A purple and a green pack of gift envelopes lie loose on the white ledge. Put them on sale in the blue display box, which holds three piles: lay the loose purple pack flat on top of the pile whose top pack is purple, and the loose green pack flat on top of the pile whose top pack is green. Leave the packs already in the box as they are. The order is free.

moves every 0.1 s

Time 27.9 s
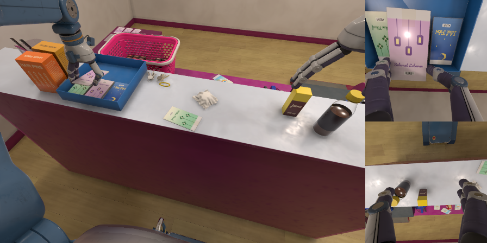C551 R582563329501600500403501525126t500425646i512574647m488574647e560495245 L418600379500600496597499474067t500508642i512423646m488423645e413518298

hold
hold
hold
L498503497501499499500
L498508498503499498500
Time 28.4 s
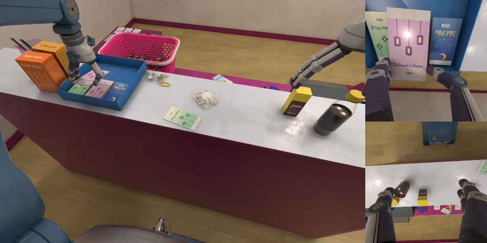C551 R582563329500600500403501525126t500425646i512574647m488574647e560495245 L418600379501600496597498474067t500508642i512423646m488423645e413518298

L497516498504500498500
L497522498503500498500
L497523497502499499500
L497520496
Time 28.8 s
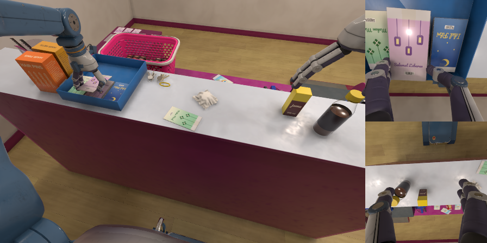C551 R582563329501600500403501525126t500425646i512574647m488574647e560495245 L418608380504600500597497474067t500508642i512423646m488423645e410521299

L498513496
L498507496
hold
hold
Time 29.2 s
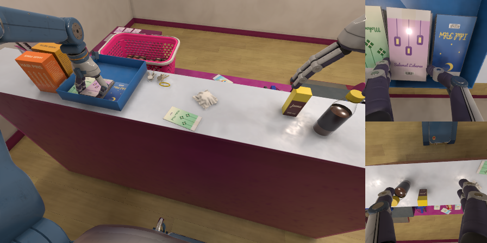C551 R582563329500600500403501525126t500425646i512574647m488574647e560495245 L418613380503600501597497474067t500508642i512423646m488423645e410522300

hold
hold
Lt500510503i500500499m500501500
Lt500505500i500498498
hold
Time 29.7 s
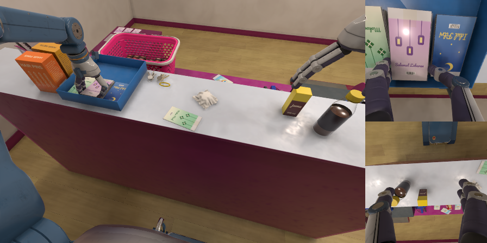C551 R582563329500600500403501525126t500425646i512574647m488574647e560495245 L418613380504600501597497474072t500513644i512424646m488424646e410522299

Lt500504500i500501500
Lt500505500i500503501
Lt500506501
Lt500506500i500502501
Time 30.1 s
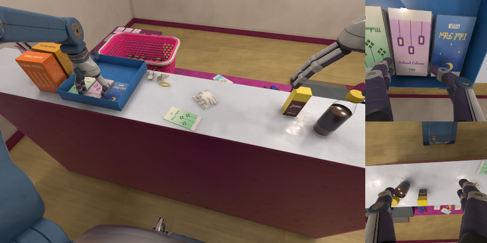C551 R582563329501600500403501525126t500425646i512574647m488574647e560495245 L418613380504600501597497474076t500517643i512425646m488424646e410522299

Lt500506501
Lt500506500
Lt500506500
Lt500506500
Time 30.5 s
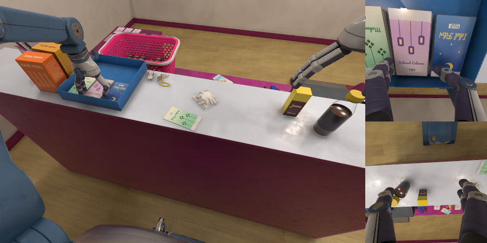C551 R582563329500600500403501525126t500425646i512574647m488574647e560495245 L418613380504600501597497474082t500524644i512426646m488424646e410522299

Lt500504500
L498498496t500502500
L498494495
L498488495
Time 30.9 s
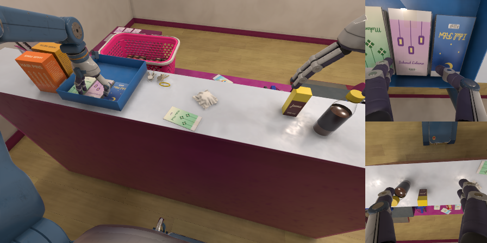C551 R582563329501600500403501525126t500425646i512574647m488574647e560495245 L418612380503600501597497474086t500527644i512426646m488424646e410522299

L498476496t500499500
L499466496500500500500
L504462493500502498500
L512464490499506497500
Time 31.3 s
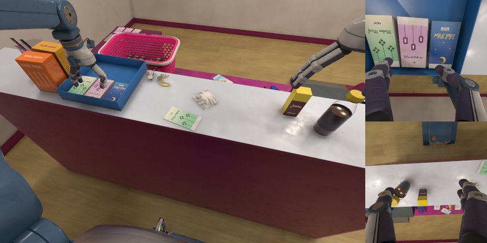C551 R582563329501600500403501525126t500425646i512574647m488574647e560495245 L419600379505600501596496473085t500527644i512426646m488424646e410518296

L526476485499511494500
L538488481499516491500
L545496478499519489500
L548500476499521488500
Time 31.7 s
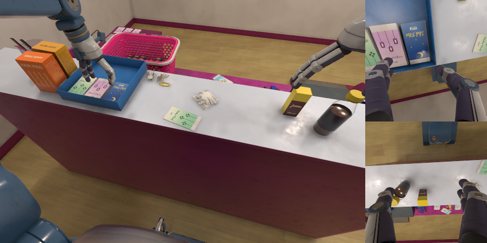C551 R582563329501600500403501525126t500425646i512574647m488574647e560495245 L434594373516599498587485453085t500527644i512426646m488424646e414512292

L550501476499521487500
L549501477499521487500
L550501477499521487500
L551501477499521487500
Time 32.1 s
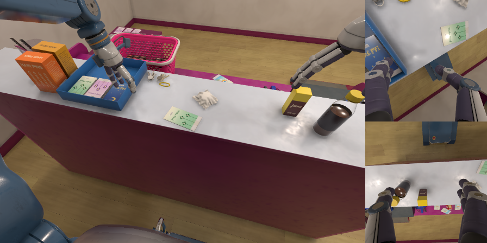C551 R582563329501600500403501525126t500425646i512574647m488574647e560495245 L456594364531595489564471429085t500527644i512426646m488424646e422508291

L552501476499522487500
L551501477499521487500
L552502477499521486500
L551502478499521486500
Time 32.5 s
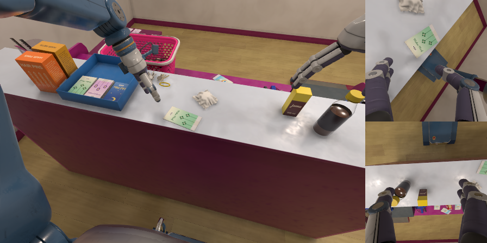C551 R582563329501600500403501525126t500425646i512574647m488574647e560495245 L479594354542588477533461414085t500527644i512426646m488424646e436506292

L549502478499521487500
L547501479499519488500
L535501484499514491500
L522500489499509494500
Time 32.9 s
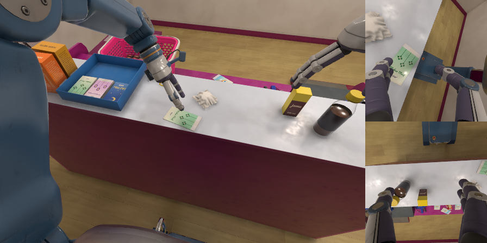C551 R582563329501600500403501526126t500425646i512574647m488574647e560495245 L497595347546581464503457410085t500527644i512426646m488424646e450507294

L510500494500505496500
L503499496
hold
hold
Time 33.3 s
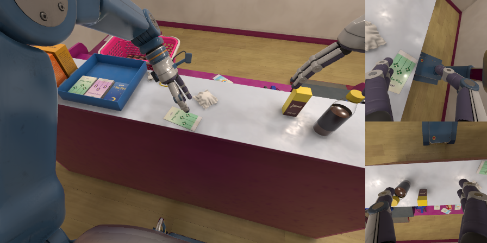C551 R583563329501600500403501525126t500425646i512574647m488574647e560495245 L500595345547579461497457410085t500527644i512426646m488424646e453508294

hold
hold
hold
hold
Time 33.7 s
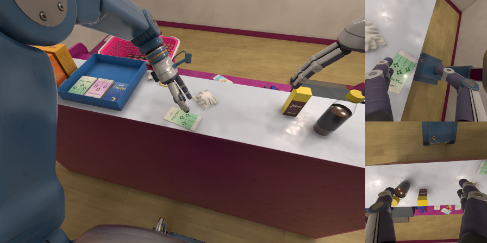C551 R582563329500600500403501525126t500425646i512574647m488574647e560495245 L500595345547579461498457410085t500527644i512426646m488424646e453508294

L504502495
L512505492
L523510486
L532514481
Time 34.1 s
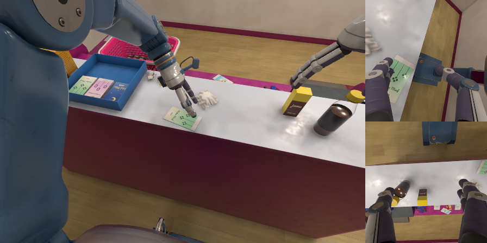C551 R583563329501600500403501526126t500425646i512574647m488574647e560495245 L507599342547579461498457410085t500527644i512426646m488424646e458508293

L534518480
L531519481
L522520486
L512519491
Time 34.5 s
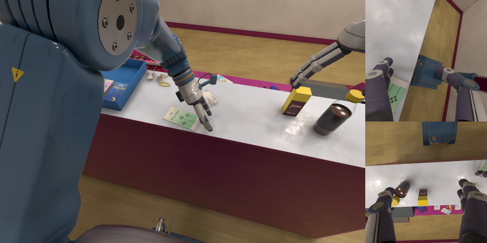C551 R582563329500600500403501525126t500425646i512574647m488574647e560495245 L518607336547579461498457410085t500527644i512426646m488424646e471511290

L503515496
L496510499
L489505503500500500500
L483503504500499502500m500499500
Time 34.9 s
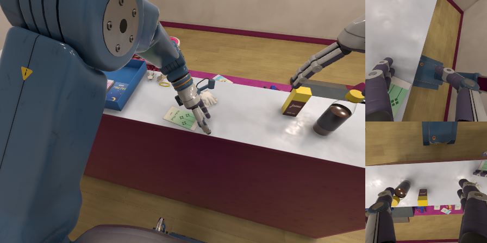C551 R582563329500600500403500525126t500425646i512574647m488574647e560495246 L516611337547580462498458409083t500527644i512426646m488427647e471513293

L477503507501499503500
L473503509501499504500
L472504510500498504500
L471503510500498504500
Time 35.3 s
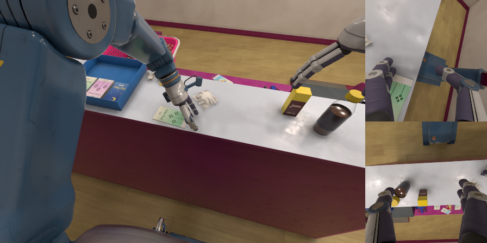C551 R582563329500600500403500525126t500425646i512574647m488574647e560495246 L506611342544583465501461408082t500527644i512426646m488429648e463511295

L471504510501498504500
L471504511501499504500m500497499
L471503510500499505500t500501500
L471503510500498505500
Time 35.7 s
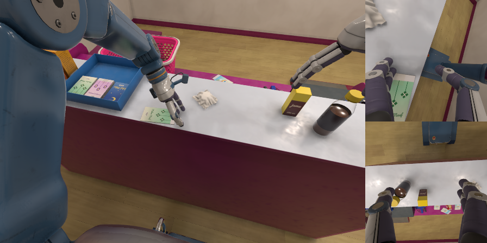C551 R582563329500600500403500525126t500425646i512574647m488574647e560495246 L494612346540586469504464407082t500527644i512426646m488429648e454511298

L471504510500498504500m500497499
L471504510501498504500
L471504510501498504500m500498499
L472503509500498504500
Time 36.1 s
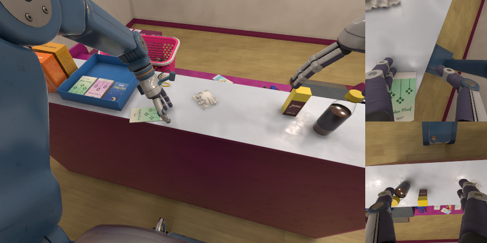C551 R582563329500600500403500525126t500425646i512574647m488574647e560495246 L485613351537589472507468406083t500527644i512426646m488429648e445511299

L479503507499499503500
L485502504499499503500
L492498501
L495494500499499501500m500499500
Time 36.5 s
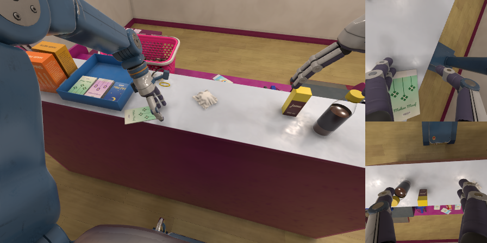C551 R582563329500600500403500525126t500425646i512574647m488574647e560495245 L479612353534590473509468406083t500527644i512426646m488428647e441512299

L493488500501497502500
L487485499504495505500
L479488498509491510500
L471493499513488514500
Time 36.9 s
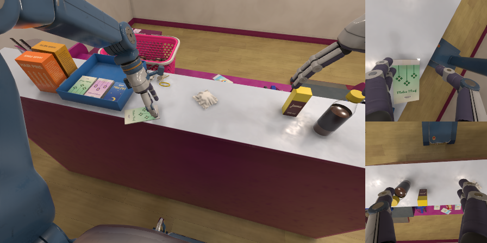C551 R582563329500600500403501525126t500425646i512574647m488574647e560495245 L472608353527595484521478405083t500527644i512426646m488429648e438507294

L467496500514487515500
L468499502514487515500
L475500502511490512500
L484500500507493508500
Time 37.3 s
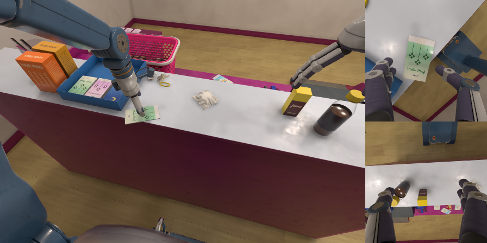C551 R583563329501600500403501526126t500425646i512574647m488574647e560495245 L461608355511599505538500408083t500527644i512426646m488429648e432502286

L491499499
L496499498502499502500
L497499498
hold
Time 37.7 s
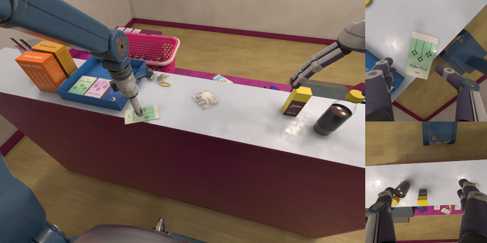C551 R582563329500600500403501525126t500425646i512574647m488574647e560495245 L460608355508599507540504408083t500527644i512426646m488429648e432501284

L498499498
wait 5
L497499497
hold
L498498498
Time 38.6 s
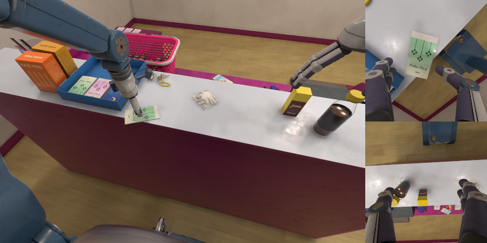C551 R582563329500600500403501525126t500425646i512574647m488574647e560495245 L459608355508599507540504408083t500527644i512426646m488429648e431501284

hold
L498500498
L498504497500502500500
L498510496500504500500
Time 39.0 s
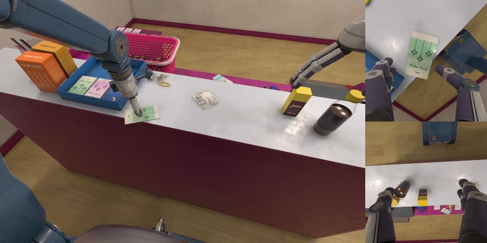C551 R582563329500600500403501525126t500425646i512574647m488574647e560495245 L459608355508599507540504408083t500527644i512426646m488429648e431501284

L498517496500507500500
L498522496501509500500
L498522496
L498517497500499501500
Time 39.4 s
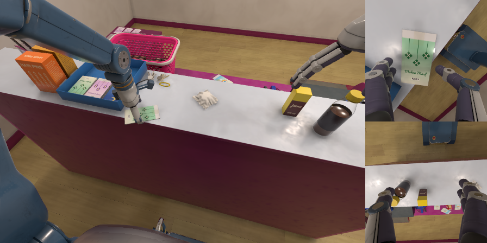C551 R582563329500600500403501525126t500425646i512574647m488574647e560495245 L459616354509599507529504405083t500527644i512426646m488429648e431504289

L499510499500492501500
L501504500500486500500
L502501499500481500500
L501500499500479500500m500501500
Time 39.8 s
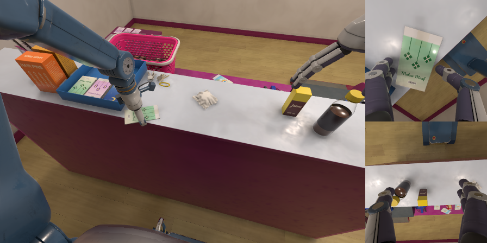C551 R582563329500600500403500525126t500425646i512574647m488574647e560495245 L460620355507599508546504411084t500527644i512426646m488427647e435505291

L502500499500477500500
L503500497500475499500
L504499496500474499500t500498499
L506499497500474500500t500496499
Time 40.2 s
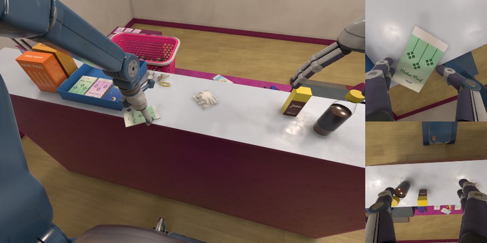C551 R583563329501600500403501525126t500425646i512574647m488574647e560495246 L462621354504599510570504429085t500529644i512426646m488427647e440503290

L507500498500473500500t500495499
L508500501501472499500t500498500
L509499505501472499500t500501500
L508499509501472499500t500501500
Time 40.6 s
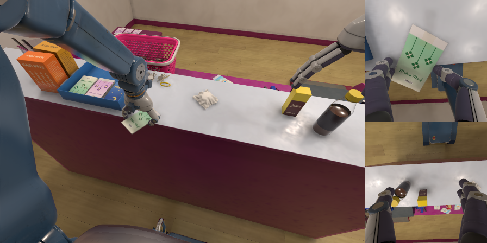C551 R583562329501600500403501525126t500425646i512574647m488574647e561496247 L464621352499600510591504459080t500523642i512426646m488426646e448503290

L508498514502471499500
L507498517503472499500
L505497521504473499500i500501501
R501503506 L504497525504474499500t500503501
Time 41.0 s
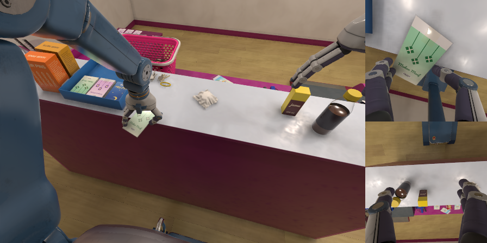C550 R583562330501600501403500526126t500425646i512574647m488574647e561496250 L465621352495600507600505500076t500520641i512426646m488428647e452504293

L504498528504479498500t500503501
L501506514499486499500
R501502503 L500500504500493500500
R498497494 L498495495
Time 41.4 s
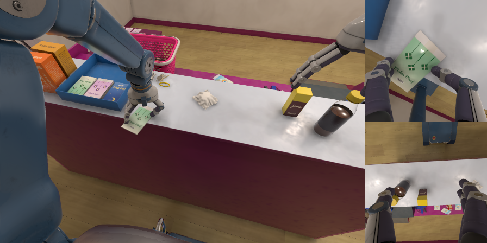C551 R583564329500600499403500526126t500425646i512574647m488574647e560496244 L465620356494599508598504521076t500518639i512426647m488425646e451504288

L496488489501502499500t500503502m500502501
L497483488501506499500
R499499497 L498485486501512499500
R501501501 L500490484501518499500
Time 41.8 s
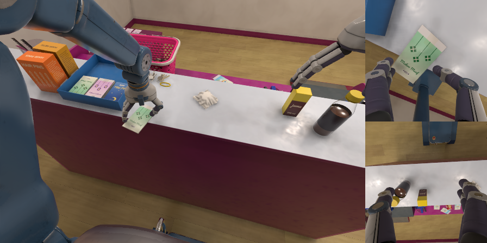C551 R582562329501600500403501526126t500425646i512574647m488574647e560495246 L466615354496599510599503515078t500522641i512426647m488427647e450501285

L500493482501521498500
L498494481501520498500
L497495484501516498500
L497497489500510499500
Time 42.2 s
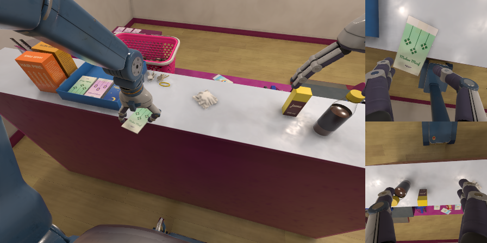C551 R582563329500600500403501526126t500425646i512574647m488574647e560495246 L465613346502599512599500484078t500522641i512426647m488427647e445497279

L499499494500505499500
R501500499
hold
hold
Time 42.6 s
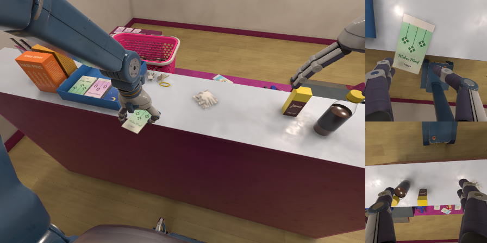C551 R583563329500600500403501526126t500425646i512574647m488574647e560495245 L465613345503599512598499480078t500522641i512426647m488427647e444497278

hold
hold
hold
hold
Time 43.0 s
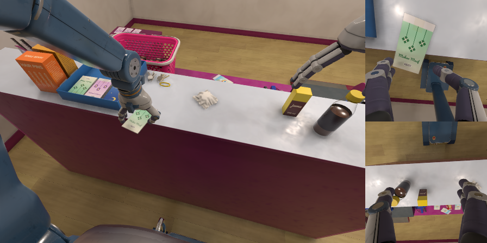C551 R583563329501600500403501526126t500425646i512574647m488574647e560495245 L465613345503599512598499480078t500522641i512426647m488427647e444497278

hold
Lt500510503
hold
Lt500510503
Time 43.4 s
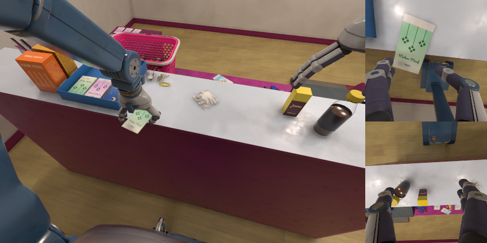C551 R583563329500600500403501526126t500425646i512574647m488574647e560495245 L465613345503599512598499480084t500528644i512426647m488427647e444497278

Lt500505501
hold
hold
Lt500500499
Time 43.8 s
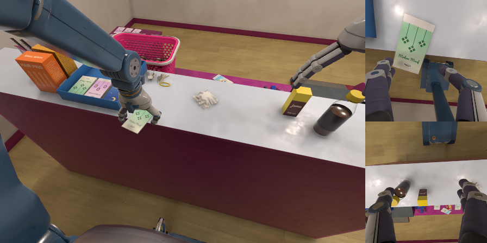C551 R583563329500600500403501526126t500425646i512574647m488574647e560495245 L465613345503599512598499480089t500533645i512426647m488427647e444497278

Lt500499500
Lt500499500
Lt500499500
hold
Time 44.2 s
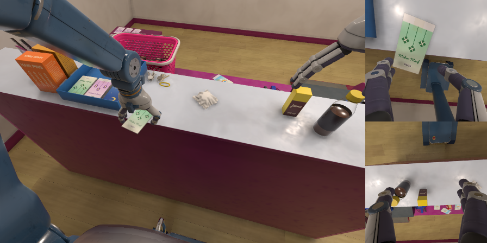C551 R583563329500600500403501526126t500425646i512574647m488574647e560495245 L465613345503599512598499480088t500532644i512426647m488427647e444497278

hold
L495500497500504501500
L491503495500509501500
L487507493500514500500
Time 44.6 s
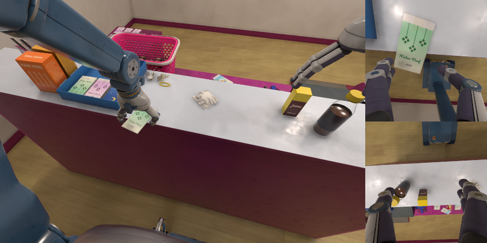C551 R583563329500600500403500526126t500425646i512574647m488574647e560495245 L464613344503599512597500474088t500531644i512426647m488427647e441497279

L483511491500518500500
L484514492500515501500
L488516494500510501500
L493515495500505501500
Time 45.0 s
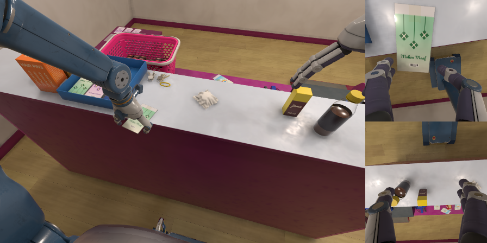C551 R583563329501600500403501526126t500425646i512574647m488574647e561495245 L459619342506599511589500454088t500531644i512426647m488427647e431500282

L498511496
L502506496500496501500
L505502496501493500500
L507500497501491500500
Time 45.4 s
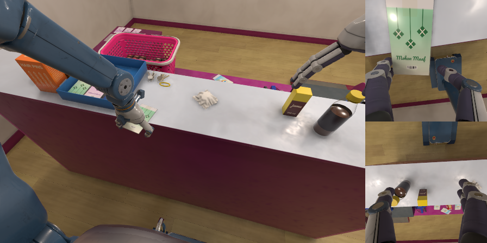C551 R583563329501600500403501526126t500425646i512574647m488574647e560495245 L460623341505599511590500456088t500531644i512426647m488427647e435500284

L507499497500490500500
L505499498500492500500
L502499499500494500500
hold
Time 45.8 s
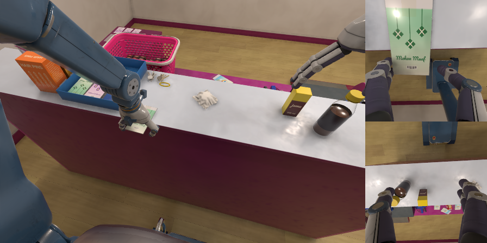C551 R583563329501600500403501526126t500425646i512574647m488574647e560495245 L463623341503599512594501467088t500531644i512426647m488427647e442499283

L497499500
L497499502
L497499503
L498499502
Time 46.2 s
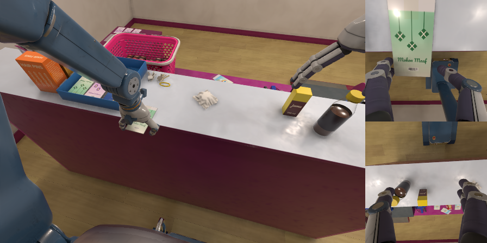C551 R583563329501600500403501526126t500425646i512574647m488574647e560495245 L463623342503599511595501468088t500531644i512426647m488427647e442500284

L498499501
L498499500
hold
hold
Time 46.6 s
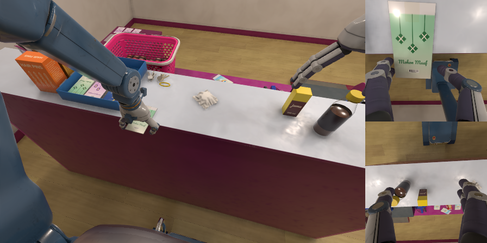C551 R583563329500600500403501526126t500425646i512574647m488574647e560495245 L463623343503599511595500468088t500531644i512426647m488427647e442500285

hold
hold
hold
hold
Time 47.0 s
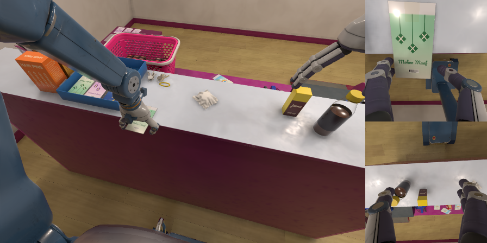C551 R583563329500600500403501526126t500425646i512574647m488574647e560495245 L463623343503599511595501468088t500531644i512426647m488427647e442500285

Lt500495501
Lt500492499
Lt500492499
Lt500492499
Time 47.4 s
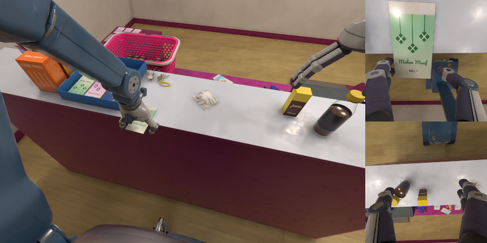C551 R583563329500600500403501526126t500425646i512574647m488574647e560495245 L463623343503599511595501468081t500525644i512426647m488427647e442500285

Lt500493499
Lt500493499
Lt500493499
Lt500494499
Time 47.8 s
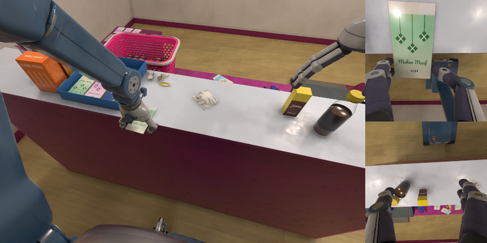C551 R583563329500600500403501526126t500425646i512574647m488574647e560495245 L463623343503599511595501468073t500517643i512426647m488427647e442500285

Lt500494499
Lt500494499
Lt500494499
Lt500494498i500500499
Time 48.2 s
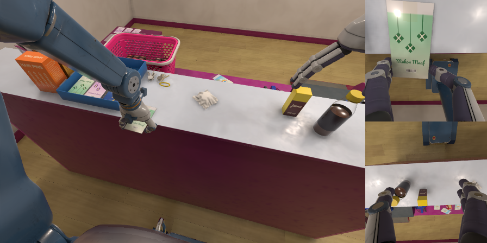C551 R583563329500600500403501526126t500425646i512574647m488574647e560495245 L463623343503599511595501468069t500512642i512426647m488426646e442500285

Lt500493498i500498499m500501500
Lt500493497i500498498m500501500
Lt500492497i500500499m500501501
Lt500492497i500503501m500501501
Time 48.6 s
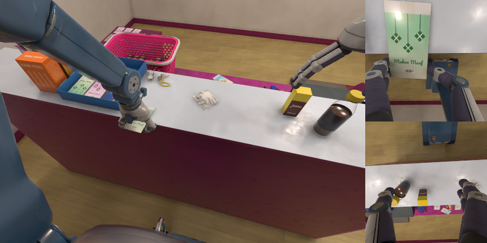C551 R583563329500600500403501526126t500425646i512574647m488574647e560495245 L463623343503599511595500468068t500508642i512423645m488423645e442500285

hold
hold
L498496499
L498491499t500494498i500503502m500502501
